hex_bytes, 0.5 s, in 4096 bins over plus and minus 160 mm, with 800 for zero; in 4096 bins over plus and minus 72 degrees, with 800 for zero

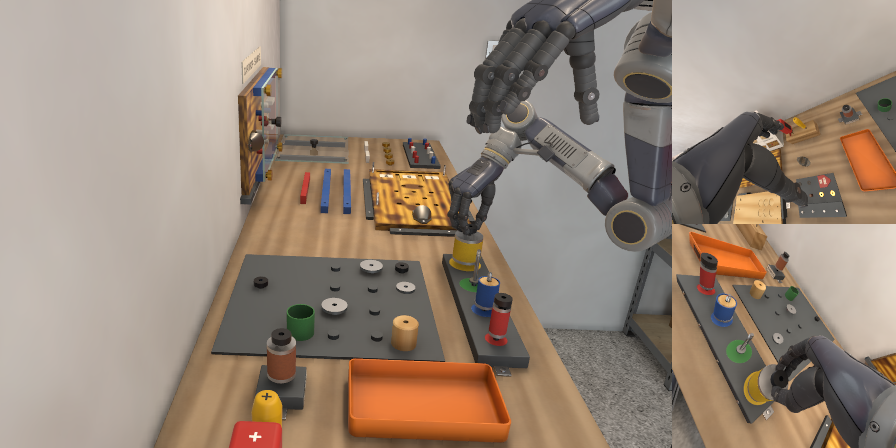R 294 467 1055, 0 100 0, -87 0 -49, 20, tips 15 28 124, 24 64 125, 7 63 125, -10 42 56, -22 42 51. L 193 115 526, 0 100 0, 97 0 24, 96, tips 15 12 123, 21 -106 124, 4 -106 125, -13 -107 122, -28 -104 102. Base. Camera 574, 1 41 91, 100 -4 0

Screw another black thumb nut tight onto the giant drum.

80A7FE7F47F37FABB8F0A8008008008008008008008008008008008008008008007FB8047FF800800800000800800800800800800800800800800800800800800800800800800
